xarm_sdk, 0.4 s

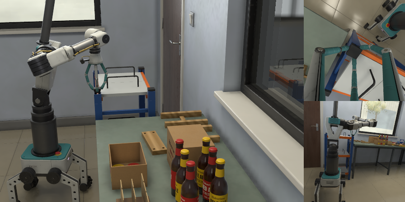R 416 -287 927, 0 1 -100, -19 98 1, 40, tips 0 -25 198, 23 13 199, -24 14 198. Base. Camera 810 -2407 1620, -4 94 -34, 100 4 -1
arm.set_servo_cartesian([416.4, -286.9, 926.9, 179.4, 0.3, -168.9])
arm.set_gripper_position(194)
arm.move_thumb(0.0, -24.6, 197.7)
arm.move_index(22.9, 13.2, 198.8)
arm.move_middle(-24.3, 13.8, 198.5)
base.move(0.0, 0.0, 0.0)

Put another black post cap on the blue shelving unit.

arm.set_servo_cartesian([417.0, -287.1, 909.0, 179.5, 0.7, -168.4])
arm.set_gripper_position(121)
arm.move_thumb(0.0, -12.7, 194.7)
arm.move_index(-1.0, 3.3, 190.8)
arm.move_middle(-0.3, 3.7, 190.5)
base.move(-0.1, 0.0, 0.0)
